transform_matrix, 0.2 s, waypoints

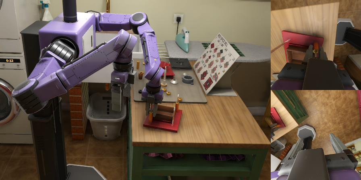R 352 -414 309, 0 0 -100, -21 -98 0, 94. L 453 -105 69, 0 0 -100, -99 15 0, 24. Base. Camera 474 -1323 851, -7 88 -48, 99 11 4
right matrix: 0.979 -0.206 0.002 0.352 -0.206 -0.979 0.000 -0.414 0.001 -0.001 -1.000 0.309; gripper: 0.094
left matrix: -0.149 -0.989 -0.001 0.453 -0.989 0.149 0.000 -0.105 0.001 0.001 -1.000 0.069; gripper: 0.024
base: 0.000 0.000 0.000

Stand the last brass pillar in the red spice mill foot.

right matrix: 0.979 -0.206 0.002 0.352 -0.206 -0.979 0.000 -0.413 0.002 0.000 -1.000 0.309
left matrix: -0.150 -0.989 -0.004 0.453 -0.989 0.150 0.000 -0.105 0.001 0.003 -1.000 0.107
